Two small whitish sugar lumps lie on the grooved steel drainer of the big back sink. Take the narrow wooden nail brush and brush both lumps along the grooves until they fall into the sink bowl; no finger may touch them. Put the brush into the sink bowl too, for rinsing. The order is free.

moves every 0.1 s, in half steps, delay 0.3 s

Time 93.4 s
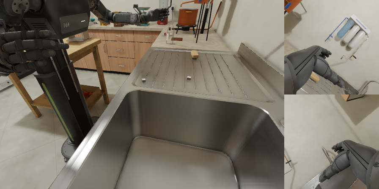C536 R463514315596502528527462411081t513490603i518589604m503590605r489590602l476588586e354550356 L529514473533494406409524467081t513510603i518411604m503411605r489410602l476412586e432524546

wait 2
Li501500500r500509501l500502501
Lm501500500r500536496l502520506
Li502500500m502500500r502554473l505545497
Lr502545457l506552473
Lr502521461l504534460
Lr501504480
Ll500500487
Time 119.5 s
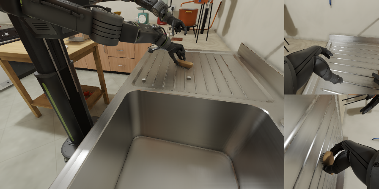C536 R554567421548574453569500572035t513513605i520560606m505563605r492534556l482533550e475515365 L561542473517577438404500474071t513502604i520419605m506420606r492466555l482467550e474488538

R497496499t501518496i499490497m500493497r500500499l500500499
R497480499t503537488i498482495m500486494r500500497l500500498
R496462495500496500500t505547478i497477491m499480490e506474487
R494450483500486500500l501500498
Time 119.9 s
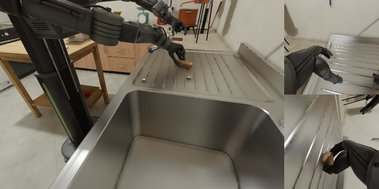C536 R554567421548574453569500572034t513512605i520559605m505559606r492534556l482533550e475515365 L561542473517577438404500474071t513502604i520419605m506420606r492466555l482467550e474488538

R491452467500476500500i498475490m499478490r500500498l501501498
R488466453500466500500i500474490r500500498
R485482444501458502500r500500498l500500498
R483492440501454502500
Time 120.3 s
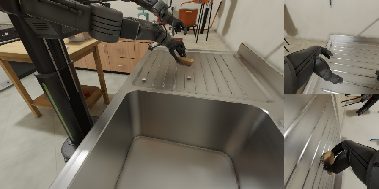C536 R554562420550574455567500575029t513517604i517559605m503559605r492534553l482533548e475512363 L561542473517577438404500474071t513502604i520419605m506420606r492466555l482467550e474488538

R483496440500454500500i490481492m501477489r500500498l500500498
R486498441502456499500t509545478i489481492r500500498
R487500445502460499500
R488506455502466499500
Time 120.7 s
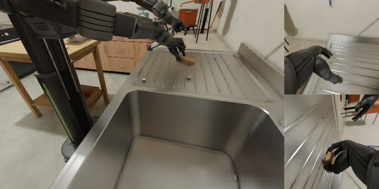C536 R552559412558574467549501587027t510516604i528553604m504559605r492533551l482533545e473508350 L561542473517577438404500474071t513502604i520419605m506420606r492466555l482467550e474488538

R490512465500474500500t511545477i495478491m494478490r500501499l500501499
R493512479
R495508487t509539483i496481493m496481492r500501499l500501499
Rt507534487i496483494m497484494r500501499l500501499
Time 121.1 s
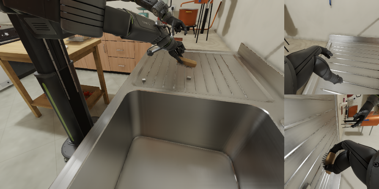C536 R551560405564574480529500596028t511516604i521556605m509558605r492533549l482534544e469503339 L561542473517577438404500474071t513502604i520419605m506420606r492466555l482467550e473488538

hold
Rm499486494
Rt500534487m500487495r499501499
hold
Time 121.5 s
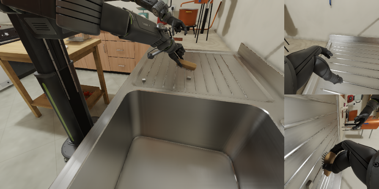C536 R550561403565574483525500597028t517516605i519557605m505557605r492535548l482535543e469502337 L561542473517577438404500474071t513502604i520419605m506420606r492466555l482467550e473488538

R496504495500494500500
R495510491500488500500t498534488
R493522486500480500500e510458511
R491528482502474499500e516440522
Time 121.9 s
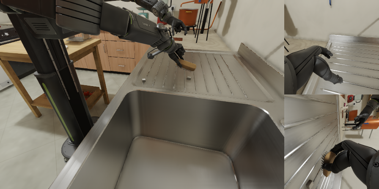C536 R550561403565574483525500597028t518516604i519557605m505557605r491536547l482535543e469502337 L561542473517577438404500474071t513502604i520419605m506420606r492466555l482467550e473488538

R489528476502474499500t499534487
R490520465500480500500t500538484i498480493m499484493
R489510457500488500500t501540482i498479492
R487504452t503541482i498478492m499482492
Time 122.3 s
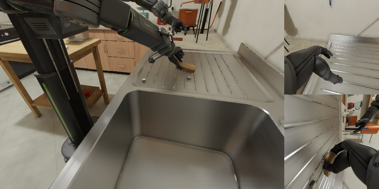C536 R550565401566574491514500599029t516516605i519557605m505557605r491536547l482535543e470497338 L561542473517577438404500474071t513502604i520419605m506420606r492466555l482467550e473488538

R483500447m500481492
R480500437
R477498423t506541481
R474498414t507542480m499480491
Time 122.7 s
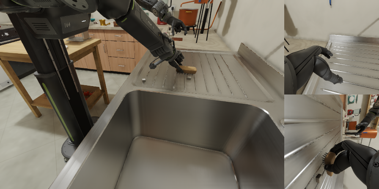C536 R549567395567574496507500600028t511516604i521556605m504558605r491536547l482535543e471488340 L561542473517577438404500474071t513502604i520419605m506420606r492466555l482467550e473488538

R473498410t507543479i495479491e473476461
R474500414501502502500t508545477i495478490m499479490e473488459
R479498427501504502500e473496461
R481498441501508502500t508544478e478500467
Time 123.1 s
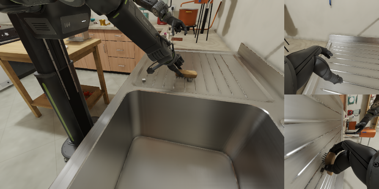C536 R546567384567574496507500600028t511516604i522556605m505558605r491536547l482535543e468485335 L561542473517577438404500474071t513502604i520419605m506420606r492466555l482467550e473488538

R486496454500508500500
R488492466498508501500
R490492472
R491492474
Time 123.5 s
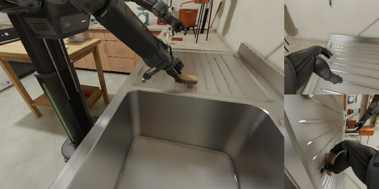C536 R542567373567574494509499600028t512517604i519557605m504558605r491536547l482535543e463483328 L561542473517577438404500474071t513502604i520419605m506420606r492466555l482467550e473488538

R491492474
R491492474
R491492474
R489492470e489498487
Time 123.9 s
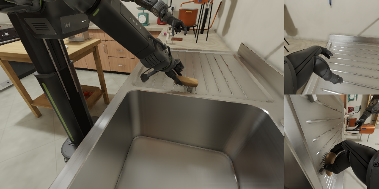C536 R541566368566574492512500599028t513516604i519557605m504558605r491536547l482535543e461482325 L561542473517577438404500474071t513502604i520419605m506420606r492466555l482467550e473488538

R490492465
R487494458
R485498446500498500500e480500479
R484502438500496500500e480502479
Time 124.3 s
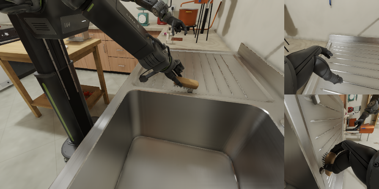C536 R540564364566574492511500599028t513517604i519557605m504558605r491536547l482535543e459481324 L561542473517577438404500474071t513502604i520419605m506420606r492466555l482467550e473488538

R484504442e483506481
R485498452e486500486
R485478469e486482490
R481458490501500502500e481470490
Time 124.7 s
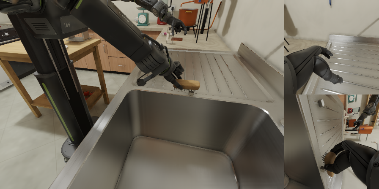C536 R538564356567574493510500600028t513517604i519557605m504558604r491536547l482535543e456480320 L561542473517577438404500474071t513502604i520419605m506420606r492466555l482467550e474488538

R463454528501500504500
R440464566502500506500t504544478m500480492
R421480596503498508500
R411488610503498509500
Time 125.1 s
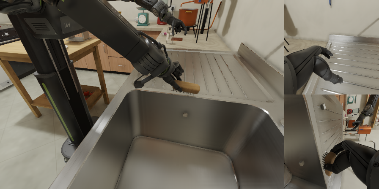C536 R536561352567574494509500600028t514517604i519557605m504558604r491536547l482535543e452479317 L561542473517577438404500474071t513502604i520419605m506420606r492466555l482467550e473488538

R407494615501498510500
R406498618503498509500
R404500619503496509500
R404500619503496509500
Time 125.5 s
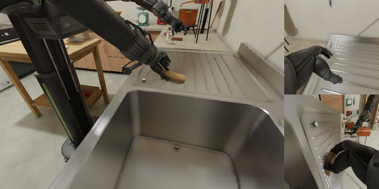C536 R525557366564577495509499600028t513517604i519557605m504558605r491536547l482535543e448475314 L561542473517577438404500474071t513502604i520419605m506420606r492466555l482467550e473488538

R405498616503496509500t503544478i498476490m500479491
R411498610503498509500
R426504590503498508500
R445512566502498506500
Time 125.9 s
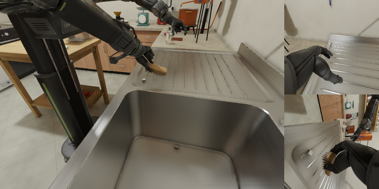C536 R510558385559580496508499600028t513517604i519557605m504558605r491536547l482535543e447481312 L561542473517577438404500474071t513502604i520419605m506420606r492466555l482467550e474488538

R466512537
R483508519
hold
Rt508543478m498477489
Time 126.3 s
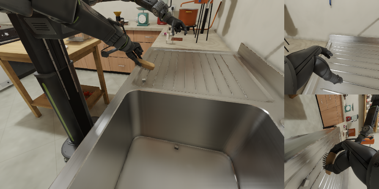C536 R499559399556583497507498600028t510517604i520557605m506559605r491536547l482535543e450488314 L561542473517577438404500474071t513502604i520419605m506420606r492466555l482467550e474488538

R496500499502500499500
hold
hold
R497498499
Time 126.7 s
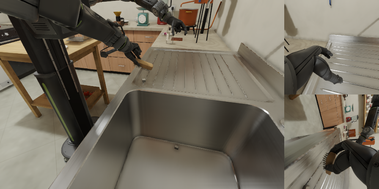C536 R498559400556583498507498600028t509517604i519557605m504559605r491536547l482535543e451490315 L561542473517577438404500474071t513502604i520419605m506420606r492466555l482467550e474488538

R497500499
R496504495499502496500
R493512492497506491500
R489524487494514483500
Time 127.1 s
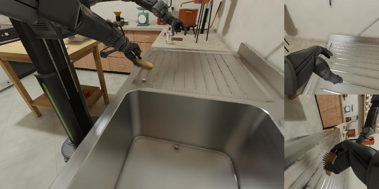C536 R498559400556583498507497600028t511517604i519557605m502558605r491536547l482535543e451491315 L561542473517577438404500474071t513502604i520419605m506420606r492466555l482467550e474488538

R487532481494518477500
R485532476493520475500
R485528469494518477500
R485516463497512484500
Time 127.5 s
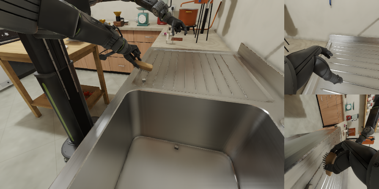C536 R497562399560580494511499599028t511517604i519557605m502558605r491536547l482535543e449495314 L561542473517577438404500474071t513502604i520419605m506420606r492466555l482467550e474488538

R484508455
R486502448
R485498446
R486498448e454480472
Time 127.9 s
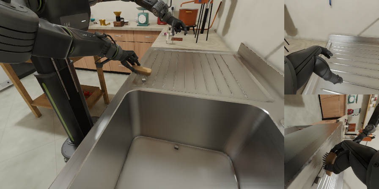C536 R496566394567573487519500598028t511517604i519557605m502558605r491536547l482535543e444506311 L561542473517577438404500474071t513502604i520419605m506420606r492466555l482467550e474488538

R485496450e455478474
R487496456e461480480
R489494463
R489494470
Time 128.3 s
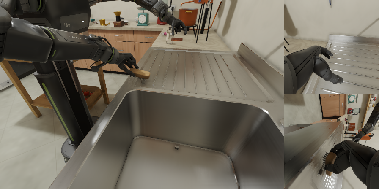C536 R494566386568572486520500598028t511517604i519557605m502558605r491536547l482535543e435505306 L561542473517577438404500474071t513502604i520419605m506420606r492466555l482467550e474488538

R491492474
R491492475
R491492475
R491494474
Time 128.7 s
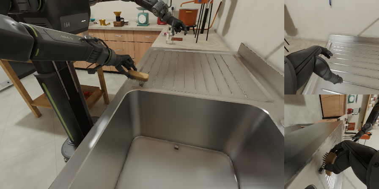C536 R492565381568572486520500598028t511517604i519557605m502558605r491536547l482535543e429502303 L561542473517577438404500474071t513502604i520419605m506420606r492466555l482467550e474488538

R491494469
R489494463
R489496457
R486498450
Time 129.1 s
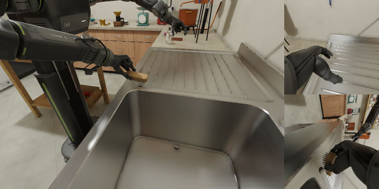C536 R491564377568572486520500598028t511517604i519557605m502558605r491536547l482535543e425500301 L561542473517577438404500474071t513502604i520419605m506420606r492466555l482467550e474488538

R485500446
R486500448
R487496456
R489480468500502500500
